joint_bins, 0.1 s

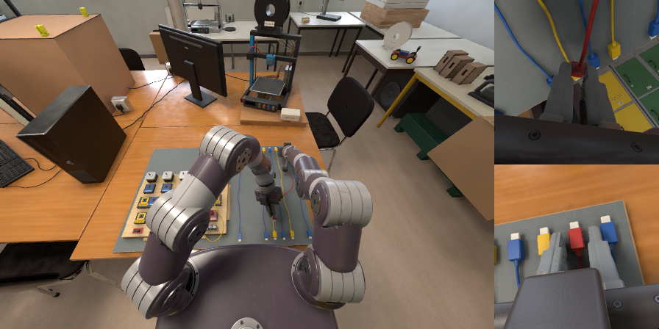R joints 5 43 79 4 39 5 -41, 691 -232 33, 76 -1 -65, -1 -100 0, 27. L joints -37 43 13 95 -142 -50 -26, 294 -121 79, -46 -25 -85, -42 -79 46, 14. Torso joints 620. Base. Camera 18 -4 759, 62 -2 -79, -3 -100 0

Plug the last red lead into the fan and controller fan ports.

128 128 128 128 128 128 128 72 128 128 128 128 128 128 128 0 128 128 128 128
